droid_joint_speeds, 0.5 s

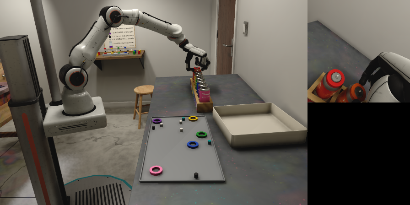R joints -17 36 76 -48 48 46, 808 162 122, 3 -2 -100, 94 -34 4, 23, tips 24 36 155, 24 97 157, 9 64 89, -14 61 79, -31 60 72. Torso joints 481. Base. Camera 142 -1244 517, 23 90 -36, 96 -27 -6

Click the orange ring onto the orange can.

[0.00, -0.02, -0.01, 0.01, 0.03, -0.04, 0.80, 0.000, -0.003, 0.000, 0.000, 0.003, 0.000, 0.000, -0.003, 0.018, 0.001, -0.004, 0.011, -0.001, -0.004, 0.011, 0.000, 0.000, 0.000, 0.000]
